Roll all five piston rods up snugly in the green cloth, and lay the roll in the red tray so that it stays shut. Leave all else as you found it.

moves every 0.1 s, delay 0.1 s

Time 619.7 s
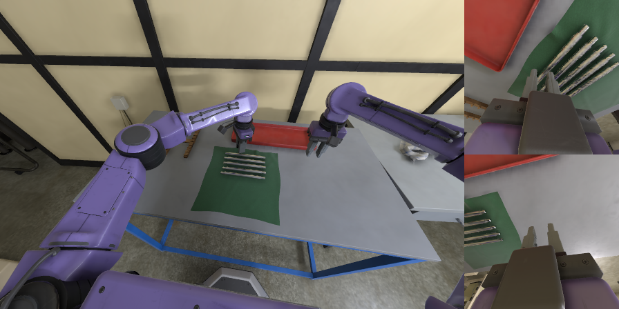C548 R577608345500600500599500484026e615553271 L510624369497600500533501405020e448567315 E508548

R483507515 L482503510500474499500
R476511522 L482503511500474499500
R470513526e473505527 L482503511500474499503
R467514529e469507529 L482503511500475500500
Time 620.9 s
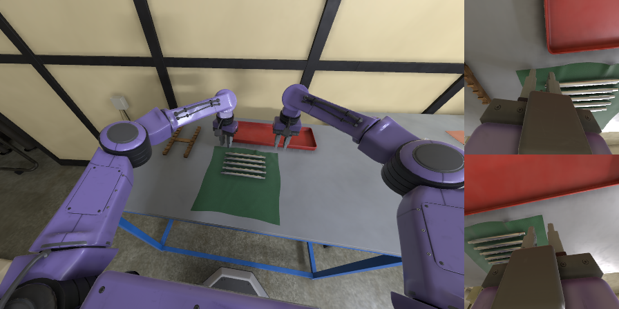C548 R552619368500600499599500484026e589559292 L494627379500600500592500460026e440565315 E508548

R489533510 L486508508500479500500e495502499
R495533505 L489513507501483500500e496504500
R498527502 L493515504e497507501
R500520501 L496515502
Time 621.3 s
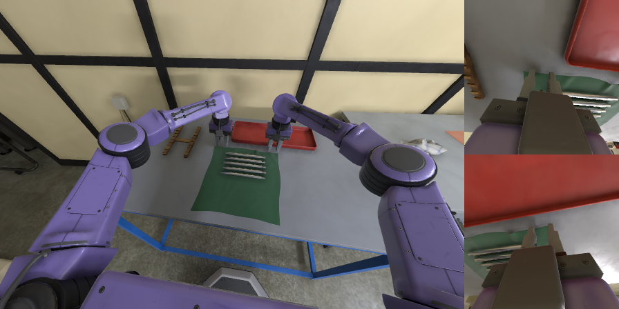C548 R548629371500600499599500484026e583564295 L490630381500600500598500481026e439566315 E508548

R500512500 L498510501500498500500
hold
L499504500500500500497
L500504500500500500509
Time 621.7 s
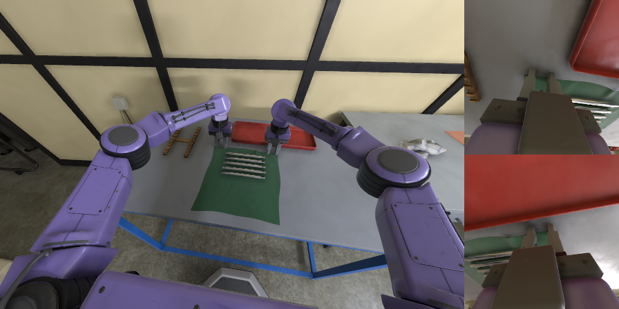C548 R548632372500600500599500484026e582567296 L489632382500600500599500484026e438568316 E508548

hold
hold
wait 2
R499503501500500500490 L502504501499501500492
R497503501500500500490 L503504500499501500490
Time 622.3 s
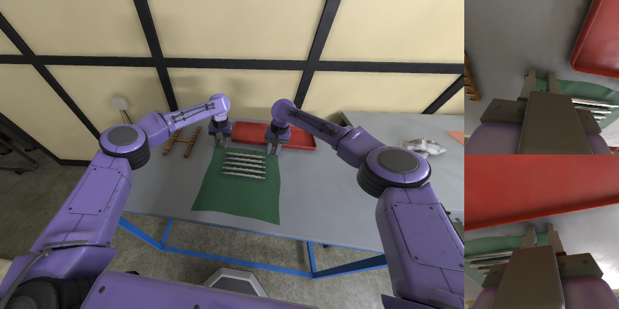C548 R548632372500600500599500484026e582567296 L489632382500600500599500484025e438567316 E508548

R496503502500500500490 L505504500500501500490
R495503502 L505504500500500500492
R495503502500500500497 L506504500
R495503501 L505504500500500500495
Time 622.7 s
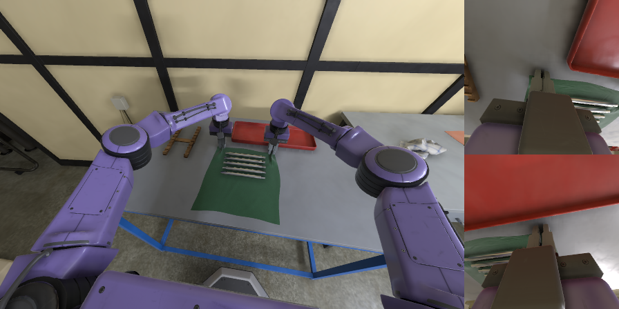C548 R547632372500600500599500484003e582567296 L490632382500600500599500484005e439568316 E508548

R495503501500500500495 L506504500
R495503502 L506504500
L505504500
hold
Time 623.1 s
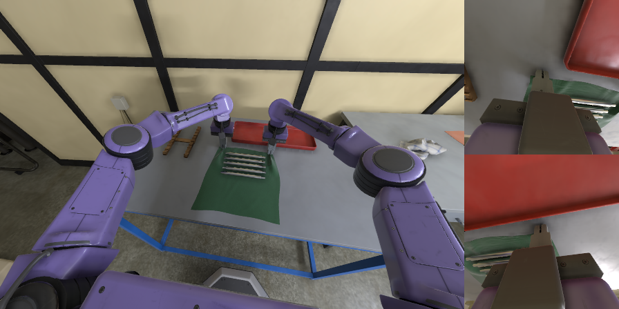C548 R546632372500600500599500484002e581567296 L492632382500600500599500484002e440568316 E508548

hold
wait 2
R499498499502500500500e508499498 L501499497502501500500
R498492496504500499500 L501493494504501499500
R497485492508500499500 L500485489508500499500
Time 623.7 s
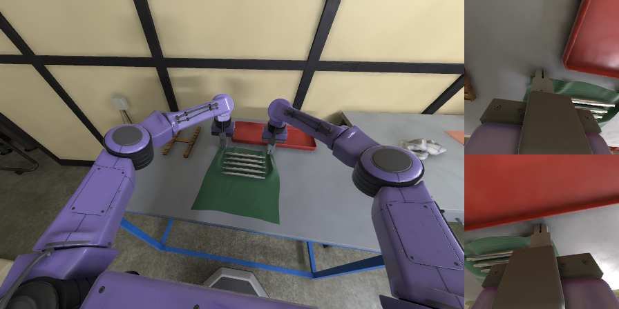C548 R545632372500600501599500484002e580567296 L492632381500600501599500484002e440567316 E508548

R496479486511500498500 L499479484511500498500
R495479480513500498500 L498480479513500498500
R495484476515500498500 L498485475514500497500
R495490475515500498500e532481481 L497491474515500498500e462484488
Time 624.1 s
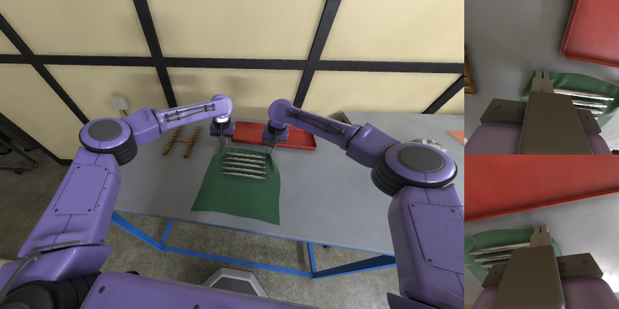C548 R544627368502599511599500484002e588561292 L492627377501599511599500484002e431561314 E508548

R496495474515500498500e529484481 L496495473515500497500
R496496473515500498500e526486482 L496496473515500498500
R495496472515500498500e522485482 L496495472515500497500
R495496472515499498500e519488484 L496496472515501497500
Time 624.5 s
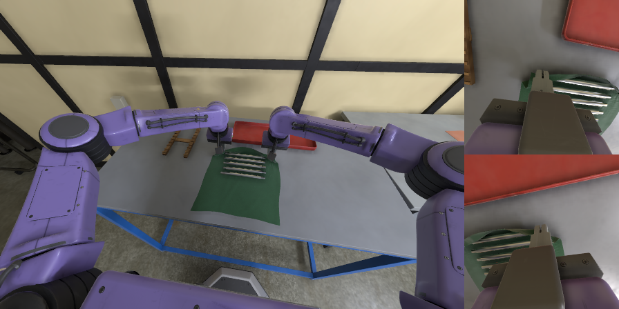C548 R543625361505596527599500484002e597555287 L491625369504596527599500484002e419556310 E508548

R495498473514499498500 L496498473514501498500
R496500475513500498500 L497499475513500498500
R496501477512500498500 L497501477512500498500
R497502478511500498500 L497502478512500498500
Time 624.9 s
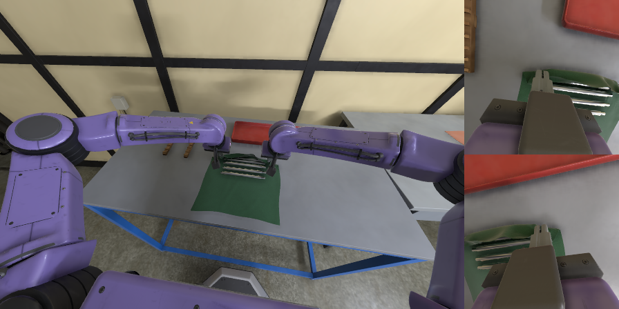C548 R541624353506591541599500484002e603552282 L490624361507591541599500484002e412554306 E508548

R496502478511500498500 L497502478511500498500
R496502478511500498500 L497502478511500498500
R496502478512500498500e505498495 L497502478511500498500e488502494
R497502478512500498500 L496503477512500498500
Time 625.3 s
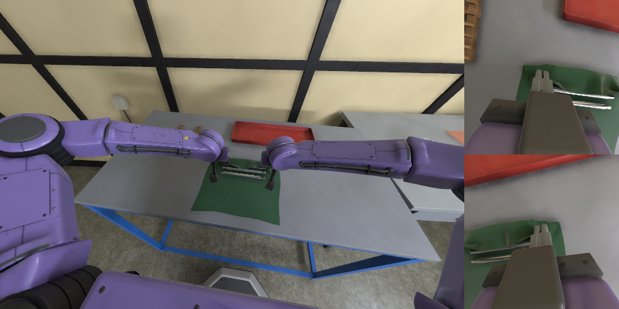C548 R540625346509585552599500484002e605549279 L489625355508585552599500484002e407552304 E508548

R497502478511500498500 L496502478511500498500
R497503479509500499500 L497503479510500498500
R497504481507500499500 L497503481507500499500
R497504483505500499500 L498504483505500499500
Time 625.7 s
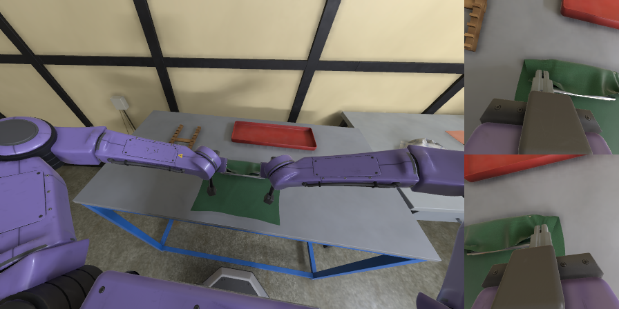C548 R539625339510577563599500484002e606548278 L488625347510577563599500484002e404553302 E508548

R498504486504500499500 L498503486504500500500
R499503490 L499503490
hold
hold
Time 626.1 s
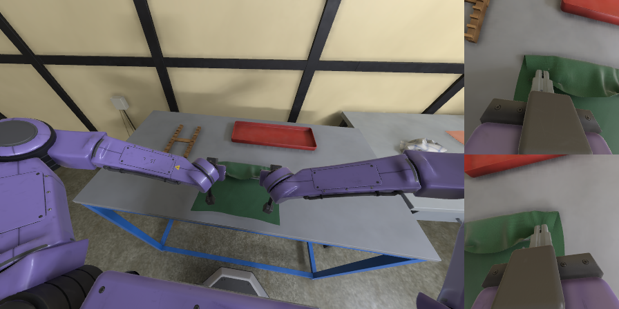C548 R539626335511575566599500484002e605548278 L487626343511575566599500484002e404553302 E508548

R500500499
hold
hold
R502500499500500500510 L497500500500500500510
